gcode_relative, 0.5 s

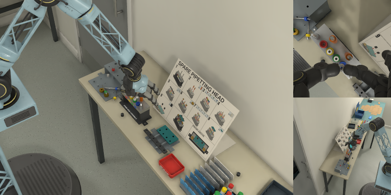R 624 -246 145, 20 20 -96, 71 -70 0, 6, tips 0 -16 158, 30 95 176, 0 12 160, -30 97 176. Base. Camera -87 -1351 1509, 39 57 -72, 82 -57 0

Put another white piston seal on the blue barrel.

G91 G1 X-0.5 Y-3.6 Z-21.7 A0.0 B0.0 C0.0 S0.0
M100 (thumb) 0.0 -2.0 1.0
M100 (index) 0.0 2.1 -1.1
M100 (middle) 0.0 4.9 3.0
M100 (ring) 0.0 0.0 -1.0
